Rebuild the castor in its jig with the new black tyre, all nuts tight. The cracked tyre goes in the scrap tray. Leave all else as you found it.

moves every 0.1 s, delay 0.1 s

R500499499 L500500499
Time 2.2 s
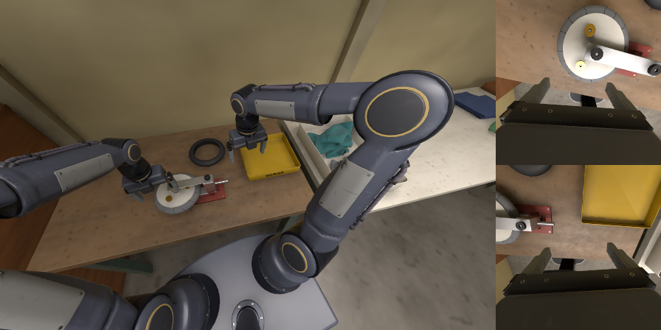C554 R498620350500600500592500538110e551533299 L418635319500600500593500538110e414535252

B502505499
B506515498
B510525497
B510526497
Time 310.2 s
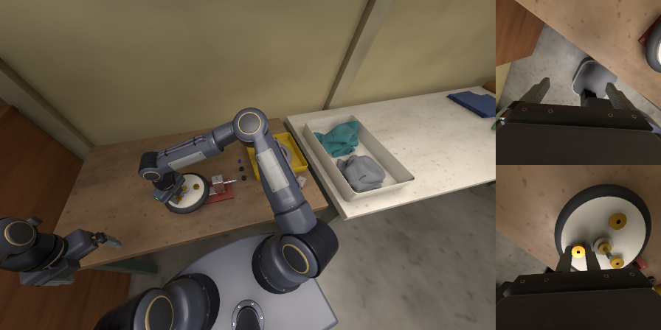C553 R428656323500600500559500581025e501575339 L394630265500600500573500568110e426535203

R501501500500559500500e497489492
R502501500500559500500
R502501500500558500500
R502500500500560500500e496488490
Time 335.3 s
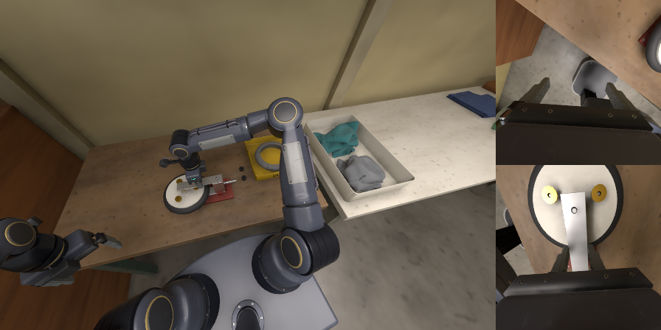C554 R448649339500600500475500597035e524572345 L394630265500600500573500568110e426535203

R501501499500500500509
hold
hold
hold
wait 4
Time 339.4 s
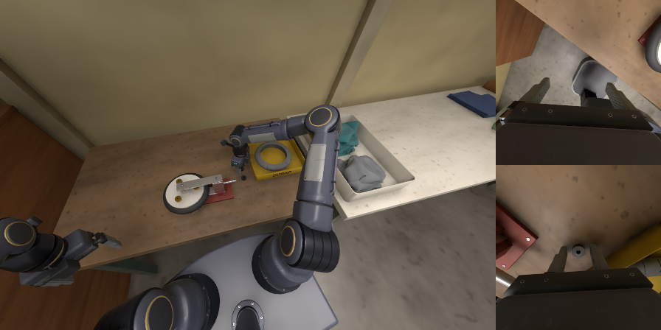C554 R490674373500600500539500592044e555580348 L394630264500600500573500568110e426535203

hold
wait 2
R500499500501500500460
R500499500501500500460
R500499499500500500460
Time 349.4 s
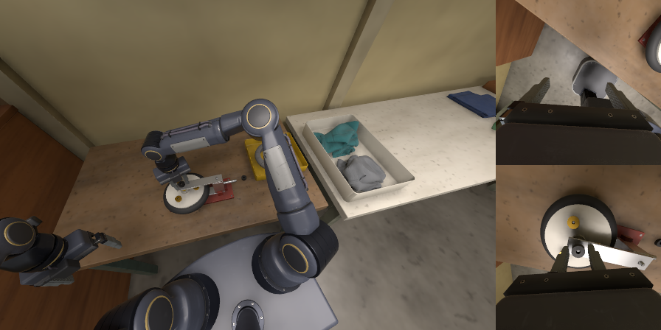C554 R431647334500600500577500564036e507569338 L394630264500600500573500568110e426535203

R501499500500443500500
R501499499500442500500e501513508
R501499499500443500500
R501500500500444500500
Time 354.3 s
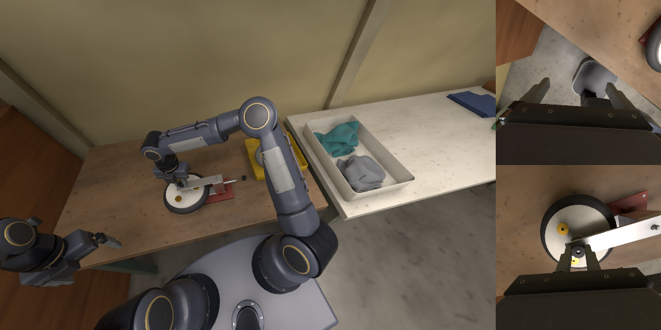C554 R431647335500600500598500480025e506563334 L394630264500600500573500568110e426535203

R501499499500553501500e497490490
R501499499500534500500
hold
R501499499500502501500
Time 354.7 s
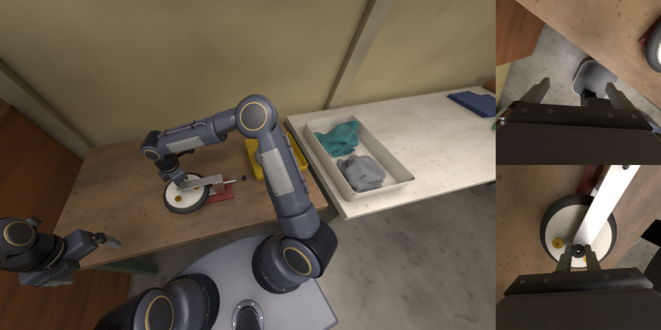C554 R431646335500600500568500427025e505561331 L394630264500600500573500568110e426535203

hold
hold
R501499499500499500511
R501499499500497500500
R501499499500491500500
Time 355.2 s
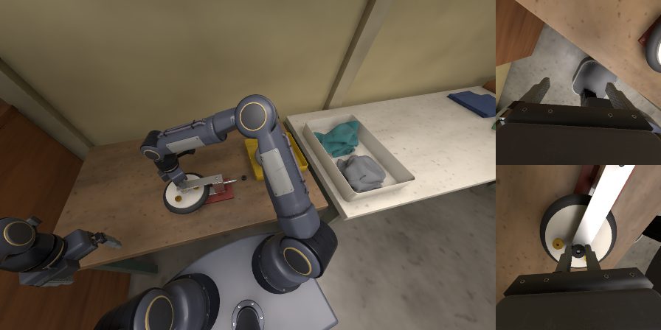C554 R431646334500600500569500427025e505561331 L394630264500600500573500568110e426535203

R501499500500483500500
R501500500500468500500
R502500500500452501500e504511511
R502500500500444501500
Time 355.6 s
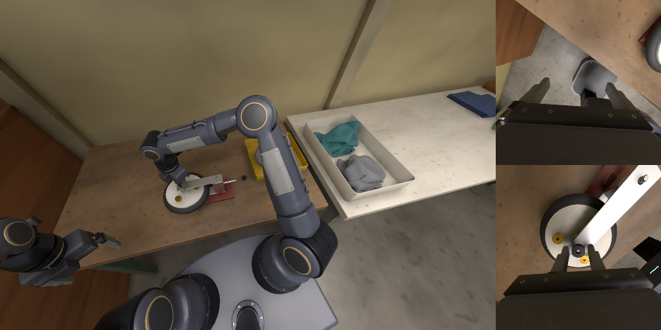C554 R431646335500600500594500465036e506563333 L394630265500600500573500568110e426535203

R502500500500442500500
R501499499501443500500e502513511
R500499499500443500500
R501499500500442500500
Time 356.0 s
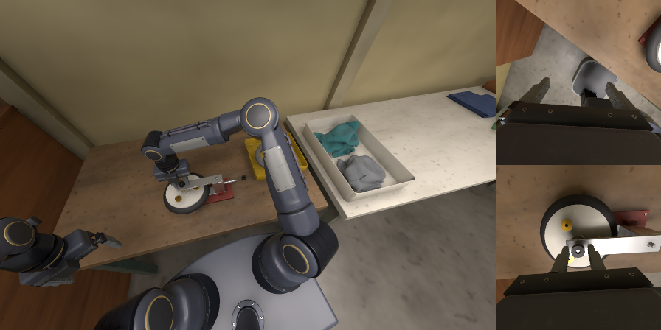C554 R431647334500600500589500546036e507568338 L394630265500600500573500568110e426535203

R501499500500442500500e502513509
R501500499500442500500
R501500500500443500500
R501499499500442500500e501513507
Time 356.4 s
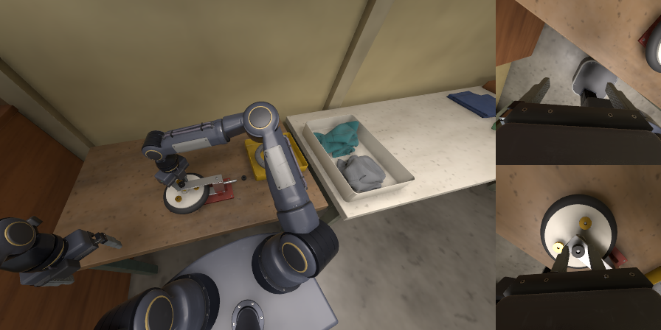C554 R431647335500600500534500594036e508572341 L394630264500600500573500568110e426535203

R502499499501443500500
R501500500500444500500e501514507
R501499499500444500500
R501500500500443500500
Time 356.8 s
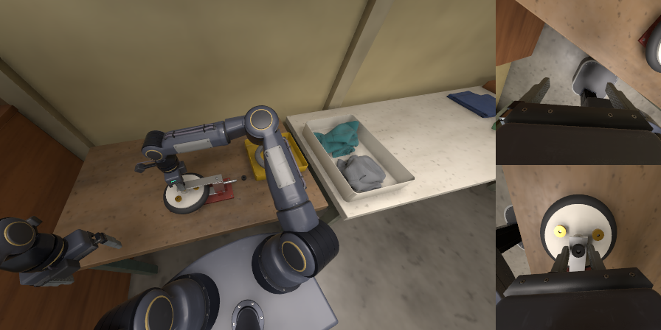C554 R431647335500600500454500589036e508577343 L394630264500600500573500568110e426535203

R501499499500442500500e501512505
R501499499500442500500
R501500499500443501500
R501499500500444501500e501511505
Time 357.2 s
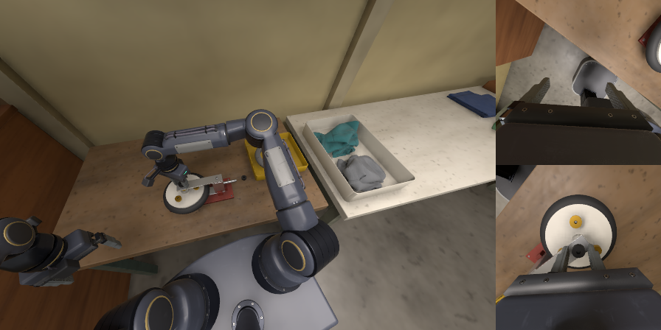C554 R431646334500600500401500514036e509582346 L394630264500600500573500568110e426535203

R501499500500443500500
R501500499501442500500e499510503
R501500499501443500500
R501499499500443500500e500510503
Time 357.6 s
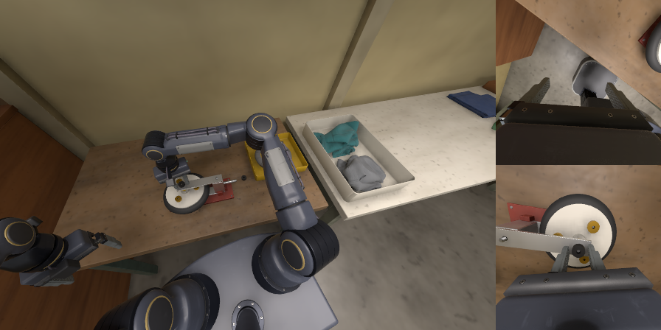C554 R431647334500600500423500436036e508587347 L394630264500600500573500568110e426535203

R501498500500446500500
R502500500500465500500
R501500499500487500500
hold
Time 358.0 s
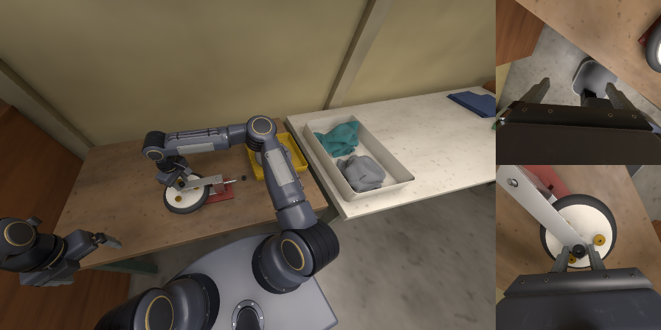C554 R431647335500600500464500407036e508589348 L394630264500600500573500568110e426535203

hold
hold
R501499500500501501464
R501499500500503501500
R501499499500509500500
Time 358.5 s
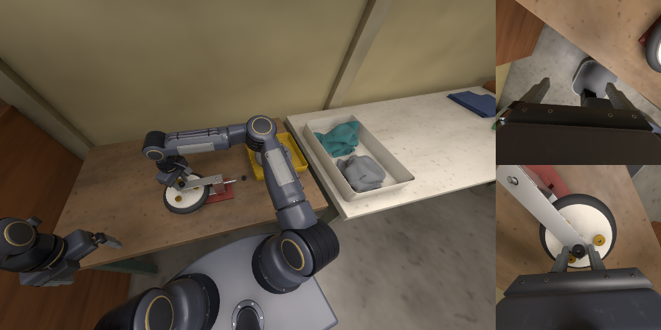C554 R431647335500600500463500407036e509589348 L394630264500600500573500568110e426535203

R501499499500517500500e499501500
R501499499500532500500
R501499500500547500500
R501499500500555500500e501493498
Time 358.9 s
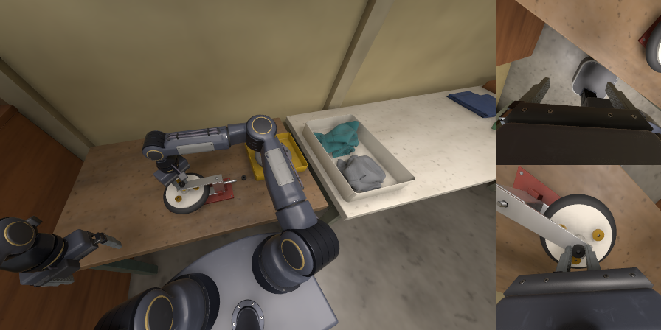C554 R431647334500600500427500432025e508587347 L394630264500600500573500568110e426535203

R501499500500558500500
R501499500500559500500
R501499500500557500500e500491497
R501499500500557500500
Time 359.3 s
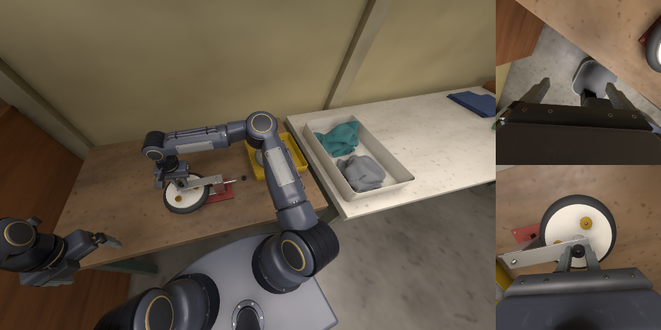C554 R431647334500600500400500510025e509583346 L394630265500600500573500568110e426535203

R502499500500557500500e500491496
R502499500500557500500
R502499500500558500500e500490496
R502499500500558500500
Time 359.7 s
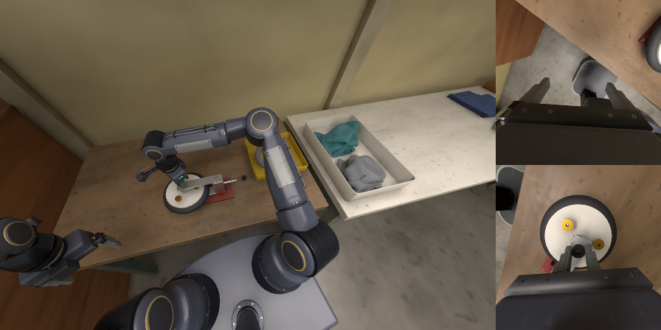C554 R431647334500600500440500580025e509579344 L394630265500600500573500568110e426535203

R502499500500558500500
R502499500500558500500e499489494
R502499500500558500500
R502499500500558500500e499490494
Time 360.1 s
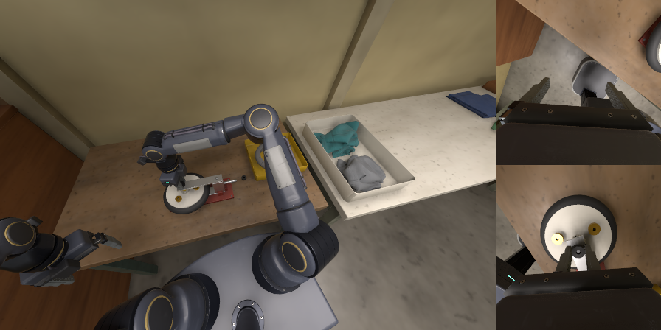C554 R431647335500600500510500600025e508575342 L394630264500600500573500568110e426534203

R502499499500558500500
R502499499500557500500
R502499499500557500500e498489492
R502499499500558500500
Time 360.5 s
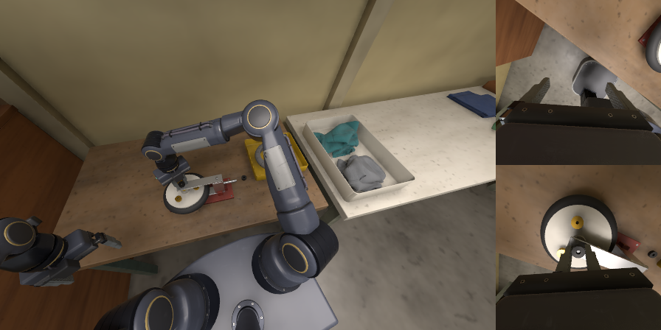C554 R431647335500600500580500560025e508570339 L394630264500600500573500568110e426535203

R502499499500558500500
R502499499500557500500e497489491
R502499499500556500500
R501499499500557500500
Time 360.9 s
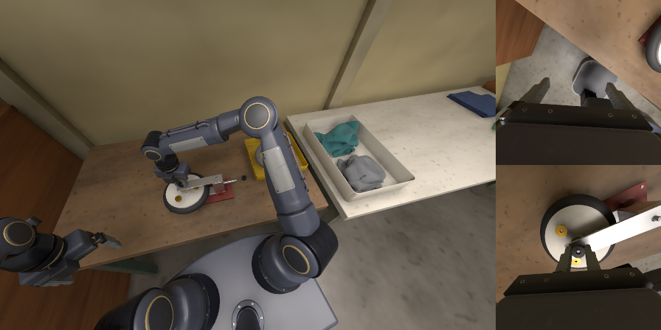C554 R431647335500600500596500471025e506564334 L394630264500600500573500568110e426535203

R501499499500555500500e496490490
R501499499500535500500
hold
R501499499500502500500
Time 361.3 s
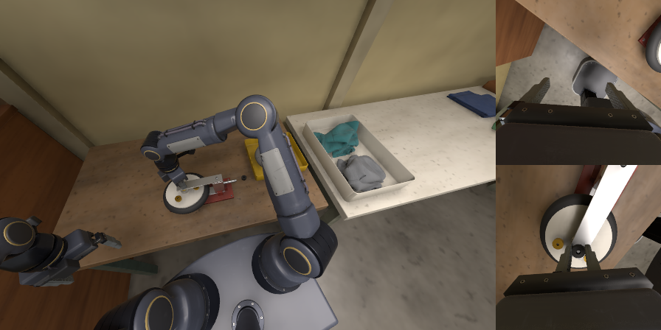C554 R431647335500600500568500427025e505561331 L394630265500600500573500568110e426535203

hold
hold
R501499499500499500511
R501499499500497500500
R501499499500491500500
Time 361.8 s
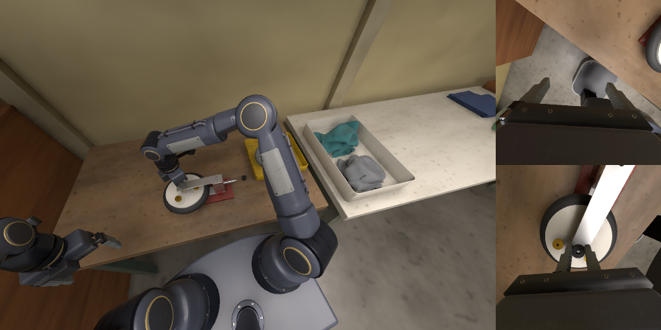C554 R431647335500600500569500427025e505561331 L394630264500600500573500568110e426535203

R501499499500483500500
R502500500500468500500
R501500500500452500500
R501500500500445500500e504514513
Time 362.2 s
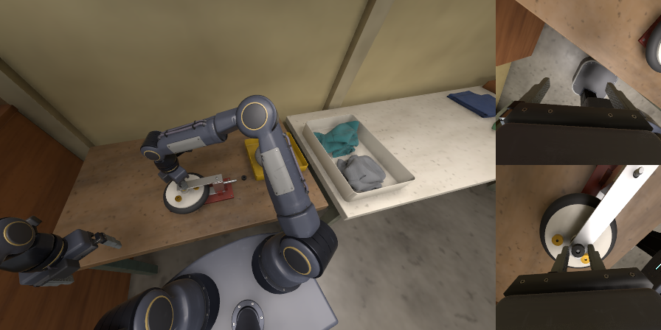C554 R431647334500600500590500456036e506563333 L394630265500600500573500568110e426535203

R501499500500442500500
R502499500500443500500
R501499499500442500500e503513510
R501499499500442500500
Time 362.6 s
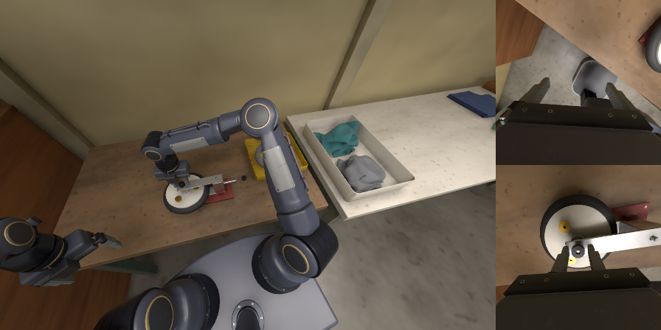C554 R431647334500600500593500536036e507569338 L394630265500600500573500568110e426535203

R501500500500442500500
R501499500500442500500e502513508
R501499500500442500500
R501499499500442500500
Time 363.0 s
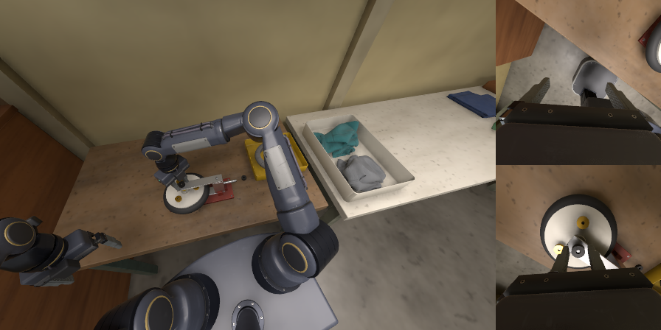C554 R431647335500600500545500589036e508573341 L394630264500600500573500568110e426535203

R501499499500443500500e501513507
R502500499500442500500
R501500500500443501500
R501499500501443500500e501511505
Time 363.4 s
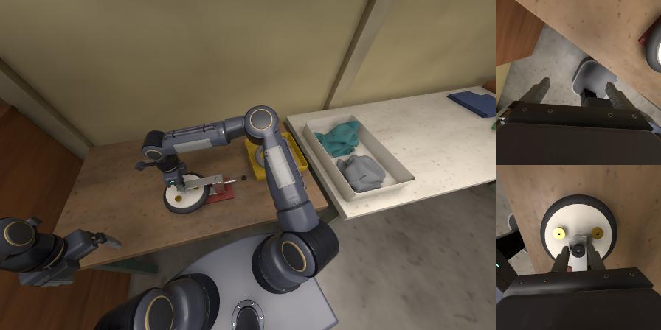C554 R431647334500600500453500588036e509579344 L394630264500600500573500568110e426535203

R501499499501443500500
R501499499500442500500e500512505
R501500500500443500500
R501499500500443500500e500511504
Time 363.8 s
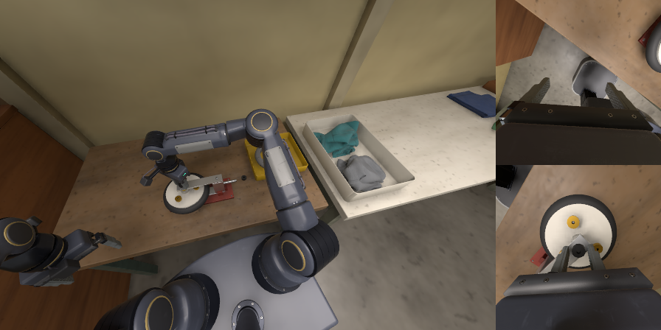C554 R431647334500600500403500524036e509583346 L394630265500600500573500568110e426535203

R501499499500443500500
R501499499500442500500e500512504
R501499499500444500500
R501500499500444500500
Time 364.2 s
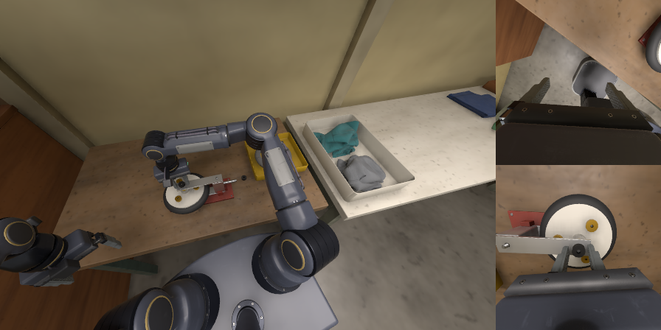C554 R431646335500600500412500453036e508587347 L394630264500600500573500568110e426535203

R501499500500447501500e499507502
R501500500500466501500
R501500499500487500500
R501499499
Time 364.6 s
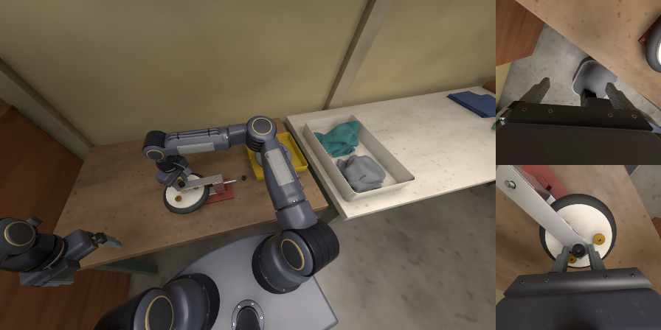C554 R431647335500600500464500407036e508590348 L394630264500600500573500568110e426535203

hold
hold
R501499500500501500464
R501499500500503500500
R501499499500508500500
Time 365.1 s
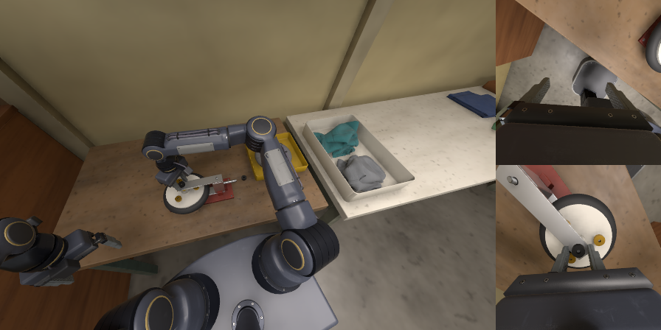C554 R431647335500600500464500407033e508589348 L394630264500600500573500568110e426535203

R501500499500516501500
R502500500500533501500e501498500
R502500499500549500500
R502500499500556500500e500493498
